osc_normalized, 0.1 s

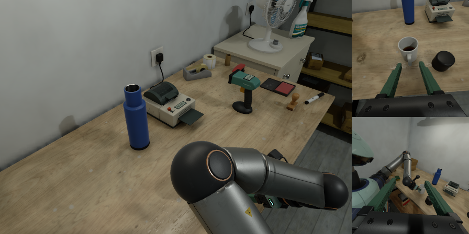R 283 -88 420, 1 98 -18, 100 0 4, 80. L 396 248 119, 53 52 -67, 70 -72 0, 48. Camera 25 432 672, 78 -5 -63, -7 -100 0

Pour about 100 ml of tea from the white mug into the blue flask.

[0.000, 0.000, 0.000, 0.000, 0.000, 0.000, -1.00, 0.006, 0.006, -0.045, 0.000, 0.000, 0.000, -0.21]
